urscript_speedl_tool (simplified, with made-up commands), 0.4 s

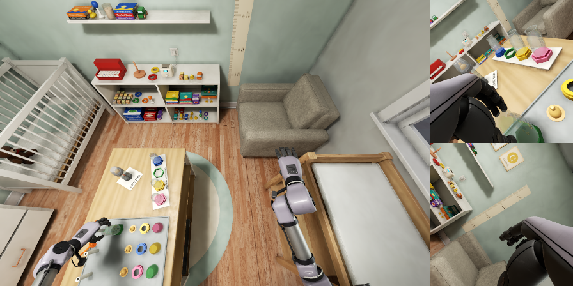R 315 637 248, 30 82 49, -19 -45 87, 96, tips 15 -12 123, 26 105 124, 5 106 125, -16 106 122, -40 102 103. L -581 885 -36, 0 100 0, -17 0 -98, 39, tips 15 -19 125, 23 -73 126, 5 -74 126, -11 -40 66, -27 -37 60. Base. Camera 1800, 0 87 49, 100 0 0

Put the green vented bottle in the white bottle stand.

right: speedl(in_tool([0.000, 0.000, 0.000, 0.00, 0.00, 0.00]), a=5)
right: rq_move(0)
right: set_thumb([0.000, 0.000, 0.000])
right: set_index([0.000, 0.000, 0.000])
right: set_middle([0.000, 0.000, 0.000])
right: set_ring([0.000, 0.000, 0.000])
right: set_little([0.000, 0.000, 0.000])
left: speedl(in_tool([0.000, 0.001, 0.006, 0.00, 0.00, 0.00]), a=5)
left: rq_move(199)
left: set_thumb([0.000, 0.007, 0.000])
left: set_index([0.001, -0.001, 0.000])
left: set_middle([0.000, 0.017, -0.002])
left: set_ring([0.000, 0.000, 0.000])
left: set_little([0.000, 0.000, 0.000])
set_base([0.000, 0.000, 0.000])
